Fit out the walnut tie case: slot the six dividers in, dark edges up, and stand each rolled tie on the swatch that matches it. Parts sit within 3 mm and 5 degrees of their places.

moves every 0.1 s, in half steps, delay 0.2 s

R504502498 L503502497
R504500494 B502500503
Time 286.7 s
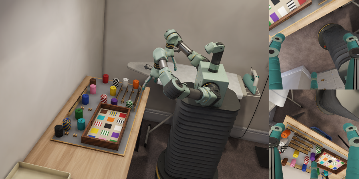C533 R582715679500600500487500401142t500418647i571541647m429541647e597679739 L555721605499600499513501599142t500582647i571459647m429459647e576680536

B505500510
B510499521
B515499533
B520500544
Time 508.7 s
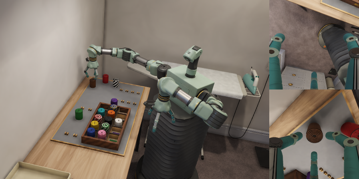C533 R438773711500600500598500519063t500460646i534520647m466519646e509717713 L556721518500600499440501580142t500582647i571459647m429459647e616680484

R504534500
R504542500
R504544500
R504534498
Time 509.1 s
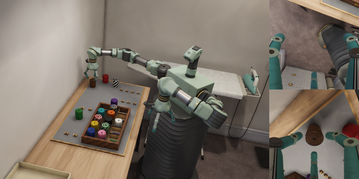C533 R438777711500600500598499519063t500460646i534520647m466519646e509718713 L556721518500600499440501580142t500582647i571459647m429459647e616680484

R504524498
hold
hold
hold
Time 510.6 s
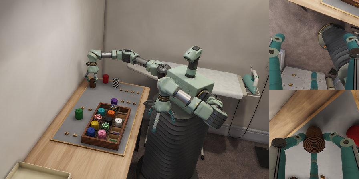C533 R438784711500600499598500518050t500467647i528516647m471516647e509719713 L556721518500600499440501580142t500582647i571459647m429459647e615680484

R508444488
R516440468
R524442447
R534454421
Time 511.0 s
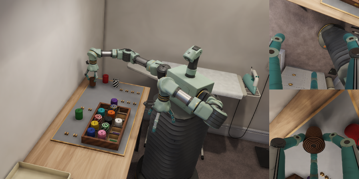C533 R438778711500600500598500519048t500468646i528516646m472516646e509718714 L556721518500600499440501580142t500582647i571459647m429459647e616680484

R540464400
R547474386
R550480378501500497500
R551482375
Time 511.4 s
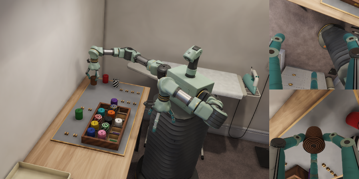C533 R442770700499600500598501519048t500468646i527516646m471516646e512716716 L556721518500600499440501580142t500582647i571459647m429459647e616680484

R551482375
R552482375
R552482375
R552482375e464500459 Le496500502
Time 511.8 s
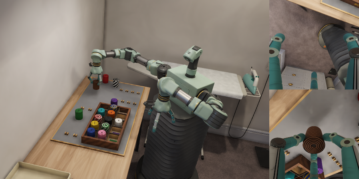C533 R450768679500600501598500519048t500468646i527516646m471516646e510716715 L556721518500600499440501580142t500582647i571459647m429459647e615680484

R551480375
R551480375
R551480375
R551484377
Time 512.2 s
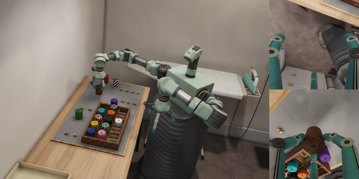C533 R458765658500600501598500519048t500468646i527516646m471516646e505717709 L556721518500600499440501580142t500582647i571459647m429459647e615680484

R549486381
R544492394
R536500411
R528510436
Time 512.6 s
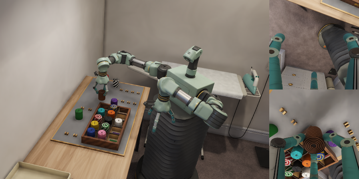C533 R466763637500600501598500519048t500468646i527516646m471516646e497717698 L556721518500600499440501580142t500582647i571459647m429459647e615679484

R519516460
R511514482
R506510493498500501500
hold
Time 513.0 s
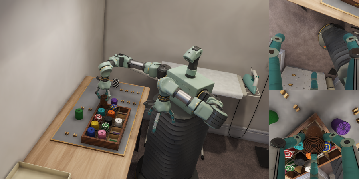C533 R471764624500600501598499519048t500468646i527516646m471516646e493719690 L556721518500600499440501580142t500582647i571459647m429459647e615679484

hold
hold
R503498501
R503502501
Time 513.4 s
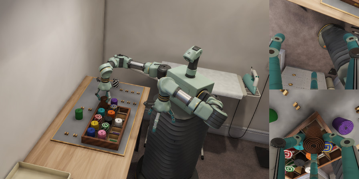C533 R471766623500600500598500519048t500468646i527516646m471516646e493720689 L556721518500600499440501580142t500582647i571459647m429459647e615679484

R503508503
R504514505498500501500
R504524505
R503534503
R503546501
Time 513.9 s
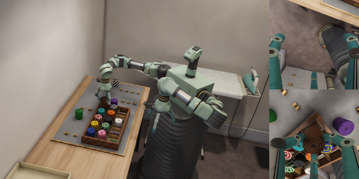C533 R471767624500600500598500519048t500468646i527516646m471516646e493721690 L556721518500600499440501580142t500582647i571459647m429459647e615679484

R503550501
R504548500
R504542500
R504528498
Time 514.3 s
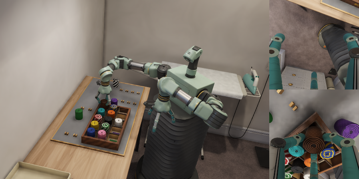C533 R472775624500600499598500519048t500468646i527516646m471516646e494724691 L556721518500600499440501580142t500582647i571459647m429459647e615679484

R502516499i487494496m514494496
R502506499
hold
hold
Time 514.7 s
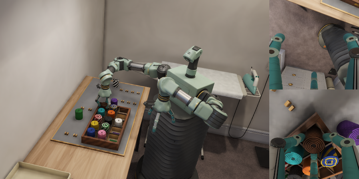C533 R472781624500600499598500519048t500468646i527516646m471516646e494727691 L556721518500600499440501580142t500582647i571459647m429459647e615679484

hold
Rt500504499i493497498m507497498
R503500501500502500500t500499500i499500500m501500500
Rt500498500i501501500m499501500
R503496501t500497500i502501500m498501500
R502488499t500497500i503502500m497502500
R503474501t500495500i506503500m495503500
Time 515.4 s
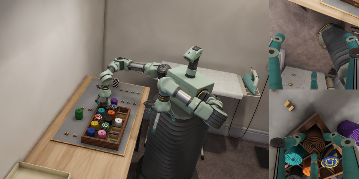C533 R472781624500600499598500519051t500466646i529517647m471517646e494727691 L556721518500600499440501580142t500582647i571459647m429459647e615679484

R505460506500498500500m496502500
R507448515i503502500
R508446536
R512452559
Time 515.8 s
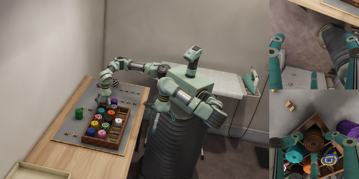C533 R472778624500600499598500518061t500462646i533519647m466519647e494726691 L556721518500600499440501580142t500582647i571459647m429459647e615679484

R516466587
R519480608
R521490622
R524496628
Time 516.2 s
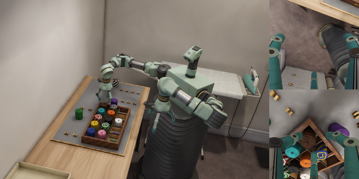C533 R473771633500600499598500519063t500461646i534520647m466520647e498722699 L556721518500600499440501580142t500582647i571459647m429459647e615679484

R524498630
R525498631503500501500
R523498632
R523496632
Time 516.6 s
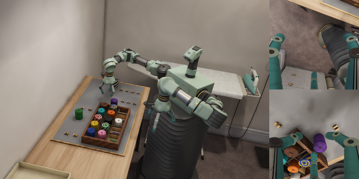C533 R476770654500600499598500519063t500461646i534520647m466520647e511717716 L556721518500600499440501580142t500582647i571459647m429459647e615679484

R523496630
R523496630e594472556
R523498630
R523498630
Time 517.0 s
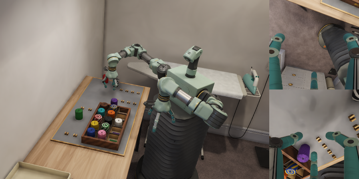C533 R480770676499600500598501519063t500461646i534520647m466520647e527711729 L556721518500600499440501580142t500582647i571459647m429459647e615680484

R525498631
R524498630
R522500620e564482519
R519504608e551492514
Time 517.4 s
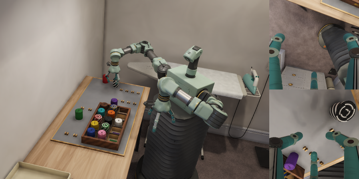C533 R483770698500600500598500519063t500461646i534520647m466520647e543706736 L556721518500600499440501580142t500582647i571459647m429459647e615680484

R516508583
R512510560
R509510533
R505508515
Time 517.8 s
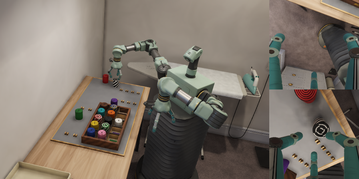C533 R487771717500600500598500519063t500461646i534520647m466520647e553704739 L556721518500600499440501580142t500582647i571459647m429459647e615680484

hold
hold
hold
R502502499
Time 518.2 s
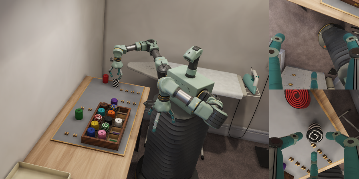C533 R487773721500600500598500519063t500461646i534520647m466520647e555704740 L556721518500600499440501580142t500582647i571459647m429459647e615680484

R503508501
R503522501499500498500
R503532501
R503542501
R503542501
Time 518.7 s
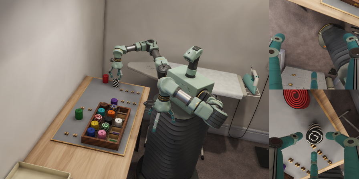C533 R487775722500600500598500519063t500461646i534520647m466520647e555704740 L556721518500600499440501580142t500582647i571459647m429459647e615680484

R503534501
R504522498
R504510498
hold
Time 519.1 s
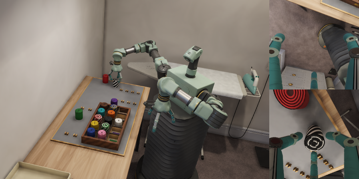C533 R487782722501600500598499519063t500461646i534520647m466520647e554706740 L556721518500600499440501580142t500582647i571459647m429459647e615680484

hold
R503498501
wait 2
Rt500507501i493495500m507496500
Rt500511501i490494500m510494500
